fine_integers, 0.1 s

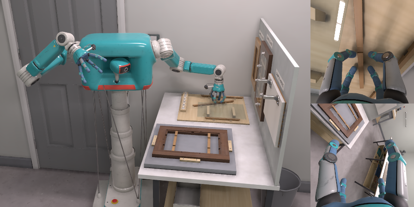R 430 -63 1246, 41 67 -62, 91 -23 34, 126, tips 0 -73 123, 72 0 123, 0 72 123, -72 0 123. L -137 649 834, -3 -1 -100, -54 -84 2, 43, tips 0 28 123, 28 0 123, 0 -29 123, -28 0 123. Base. Camera 1961 221 1769, -91 0 -41, 1 100 -1
42990,-6278,124637,-19350,-17696,-12232,12610,0,-7256,12322,7237,0,12328,0,7238,12328,-7242,0,12326,-13730,64859,83384,30003,-8844,-361,4275,0,2754,12300,2786,0,12321,0,-2860,12293,-2808,0,12330,0,0,0

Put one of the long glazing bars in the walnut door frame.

42997,-6240,124634,-19353,-17698,-12227,12610,0,-7253,12323,7235,0,12329,0,7235,12329,-7235,0,12329,-13570,65518,82510,30168,-8596,-365,3609,0,2302,12298,2286,0,12320,0,-2460,12292,-2308,0,12329,6,1,-1
